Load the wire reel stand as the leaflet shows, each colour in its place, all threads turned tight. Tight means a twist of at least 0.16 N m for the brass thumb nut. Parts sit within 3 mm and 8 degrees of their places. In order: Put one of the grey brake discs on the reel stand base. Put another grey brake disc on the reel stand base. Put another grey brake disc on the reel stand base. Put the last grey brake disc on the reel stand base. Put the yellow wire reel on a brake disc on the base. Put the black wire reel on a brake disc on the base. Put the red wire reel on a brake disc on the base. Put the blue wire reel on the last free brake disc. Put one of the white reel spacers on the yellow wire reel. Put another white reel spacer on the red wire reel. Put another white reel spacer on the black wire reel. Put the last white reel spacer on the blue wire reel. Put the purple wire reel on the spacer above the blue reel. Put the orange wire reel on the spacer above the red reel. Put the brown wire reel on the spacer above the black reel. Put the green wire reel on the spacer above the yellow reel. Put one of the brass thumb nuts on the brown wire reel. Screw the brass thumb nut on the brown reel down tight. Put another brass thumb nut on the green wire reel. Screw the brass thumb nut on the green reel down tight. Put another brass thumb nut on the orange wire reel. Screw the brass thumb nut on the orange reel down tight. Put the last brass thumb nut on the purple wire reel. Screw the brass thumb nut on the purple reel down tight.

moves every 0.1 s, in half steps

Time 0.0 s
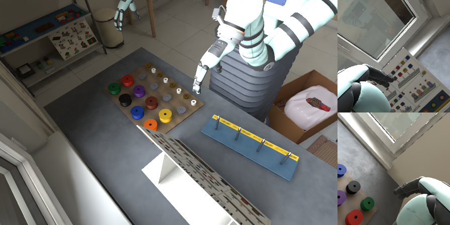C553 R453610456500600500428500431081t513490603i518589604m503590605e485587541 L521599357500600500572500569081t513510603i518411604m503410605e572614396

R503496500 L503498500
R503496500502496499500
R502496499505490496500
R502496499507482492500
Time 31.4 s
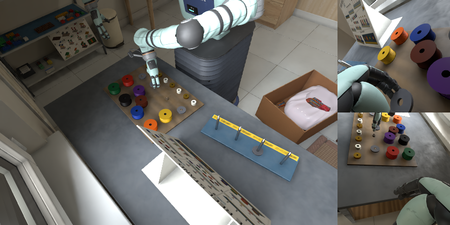C553 R411644507531589533502534406081t513490603i518589604m503590605e428596580 L473670427500600500462500592031t513485604i521441605m505441605e514593406

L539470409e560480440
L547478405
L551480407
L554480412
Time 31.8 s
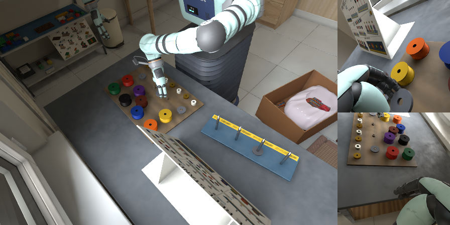C553 R411644507531589533502534406081t513490603i518589604m503590605e428596580 L482665406500600501462499592031t513484604i521440606m505441605e529588393

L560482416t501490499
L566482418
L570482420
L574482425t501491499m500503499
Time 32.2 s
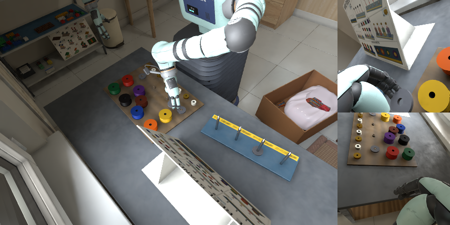C553 R411644507531589533502534406081t513490603i518589604m503590605e428596580 L496661387500600501462499592031t513485605i521440606m505441605e548583384

L578482430t501492499i499505499
L581482435t501493499m500502499e592490486
L585482440i499504499e594492492
L587482443t501494499e596492501
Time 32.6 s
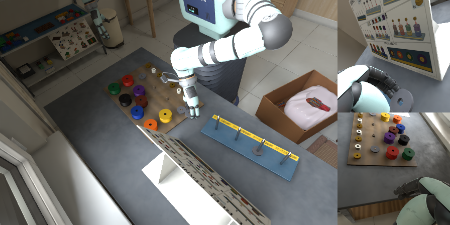C553 R411644507531589533502534406081t513490603i518589604m503590605e428596580 L513658372500600501462499592032t513485605i520440606m505441605e570580381

L591482448t501492498i499505499
L595482454t501490498i499506499m500504499
L597482460t501487498i499507499m500505499
L598480464t501486497i499508498
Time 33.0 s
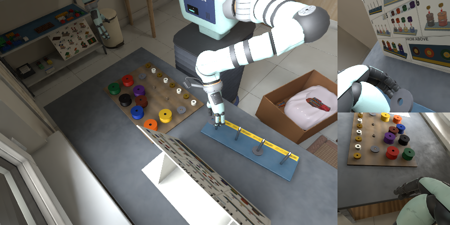C553 R411644507531589533502534406081t513490603i518589604m503590605e428596580 L534654361500600501462499592031t513485604i520440606m505441605e593578384

L599480472t501485497m500506498
L589488479t501487497
L569502486t502488498m500505499
L544512492
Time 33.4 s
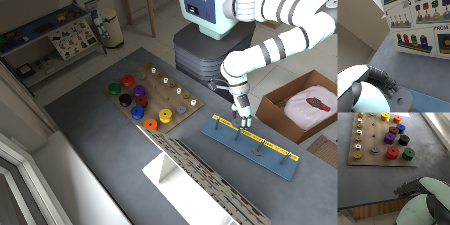C553 R411644507531589533502534406081t513490603i518589604m503590605e428596580 L553653356499600501462499592031t513484604i520440605m505441605e611579393

L520514497
L507510500
hold
hold
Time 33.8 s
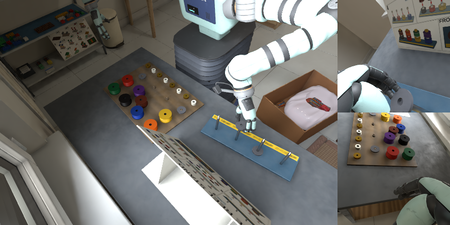C553 R411644507531589533502534406081t513490603i518589604m503590605e428597580 L555655355500600501462499592031t513485604i520440605m505441605e613579393

Lt500488498i499507499
hold
Lm500504499
Lt501489499
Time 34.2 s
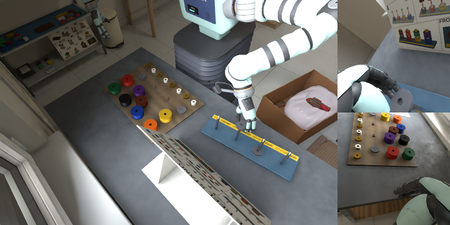C553 R411644507531589533502534406081t513490603i518589604m503590605e428596580 L555655355500600500462500592031t513485604i520440606m505441605e613579393

L500498503t501490499i499506499
Lt501491499m500503499
Lt501492499i499505499
Lt501493499m500502499
Lt501494499i500504499
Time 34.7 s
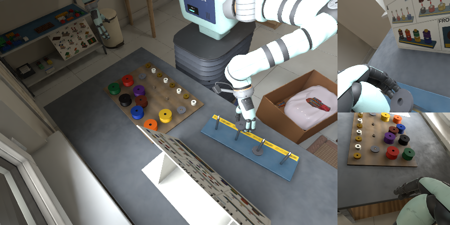C553 R411644507531589533502534406081t513490603i518589604m503590605e428596580 L555655355500600500462500592032t513485605i520440606m505441605e612579393

L500498500
L500502500t500493499
L502508499t501490498i499506499m500503499
L503514500t501488498m500504499
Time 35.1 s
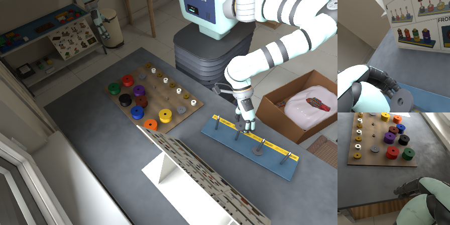C553 R411644507531589533502534406081t513490603i518589604m503590605e428596580 L555657355500600501462500592032t513485604i520440605m505441605e612579393

L503516500t501488498i499507499
L503516500
L501512502
L501504502t501490499
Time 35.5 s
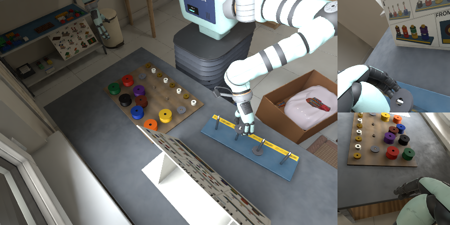C553 R411644507531589533502534406081t513490603i518589604m503590605e428596580 L555660355500600500462500592031t513485604i520440606m505441605e610580391

L501500502i499506499
Lt501491499m500503499
Lt501492499i499505499
L501498502t501493499i499504499m500502499
